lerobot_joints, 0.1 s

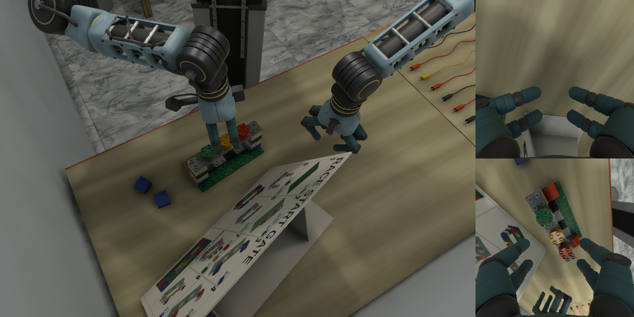R joints 40 15 -65 97 48 -96 -123, 382 17 168, -5 12 -99, -98 -19 3, 72, tips 18 -44 131, 19 44 131, -19 44 131, -19 -44 131. L joints 57 63 -100 112 -122 61 117, 349 259 81, 0 0 -100, 53 85 0, 33, tips 19 25 109, 19 -24 109, -19 -25 109, -19 24 109. Torso joints 841. Base. Camera 795 61 792, -48 -2 -88, -4 100 0
{"right_j1.pos": 40.2, "right_j2.pos": 14.7, "right_j3.pos": -65.0, "right_j4.pos": 97.4, "right_j5.pos": 48.4, "right_j6.pos": -95.6, "right_j7.pos": -123.3, "right_grip.pos": 65, "right_thumb_x.pos": 18.4, "right_thumb_y.pos": -44.2, "right_thumb_z.pos": 130.7, "right_index_x.pos": 18.6, "right_index_y.pos": 44.3, "right_index_z.pos": 131.1, "right_middle_x.pos": -18.6, "right_middle_y.pos": 43.6, "right_middle_z.pos": 131.0, "right_ring_x.pos": -18.6, "right_ring_y.pos": -43.8, "right_ring_z.pos": 131.0, "left_j1.pos": 56.6, "left_j2.pos": 62.8, "left_j3.pos": -99.7, "left_j4.pos": 111.9, "left_j5.pos": -122.2, "left_j6.pos": 61.3, "left_j7.pos": 116.9, "left_grip.pos": 29, "left_thumb_x.pos": 18.5, "left_thumb_y.pos": 24.5, "left_thumb_z.pos": 109.3, "left_index_x.pos": 18.6, "left_index_y.pos": -24.4, "left_index_z.pos": 108.8, "left_middle_x.pos": -18.6, "left_middle_y.pos": -24.6, "left_middle_z.pos": 108.9, "left_ring_x.pos": -18.6, "left_ring_y.pos": 24.5, "left_ring_z.pos": 109.2, "t1.pos": 841.4, "forward.pos": 0.0, "left.pos": 0.0, "turn_left.pos": 0.0}

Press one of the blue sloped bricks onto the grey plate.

{"right_j1.pos": 37.2, "right_j2.pos": 19.9, "right_j3.pos": -57.8, "right_j4.pos": 97.1, "right_j5.pos": 44.8, "right_j6.pos": -94.2, "right_j7.pos": -105.5, "right_grip.pos": 65, "right_thumb_x.pos": 18.4, "right_thumb_y.pos": -44.9, "right_thumb_z.pos": 130.9, "right_index_x.pos": 18.6, "right_index_y.pos": 44.7, "right_index_z.pos": 131.0, "right_middle_x.pos": -18.6, "right_middle_y.pos": 43.4, "right_middle_z.pos": 131.1, "right_ring_x.pos": -18.6, "right_ring_y.pos": -43.5, "right_ring_z.pos": 131.3, "left_j1.pos": 56.6, "left_j2.pos": 62.8, "left_j3.pos": -99.7, "left_j4.pos": 111.8, "left_j5.pos": -122.2, "left_j6.pos": 61.2, "left_j7.pos": 116.9, "left_grip.pos": 29, "left_thumb_x.pos": 18.5, "left_thumb_y.pos": 24.5, "left_thumb_z.pos": 109.3, "left_index_x.pos": 18.6, "left_index_y.pos": -24.7, "left_index_z.pos": 108.9, "left_middle_x.pos": -18.6, "left_middle_y.pos": -25.4, "left_middle_z.pos": 109.0, "left_ring_x.pos": -18.6, "left_ring_y.pos": 25.1, "left_ring_z.pos": 108.9, "t1.pos": 841.4, "forward.pos": 0.1, "left.pos": 0.1, "turn_left.pos": 0.0}
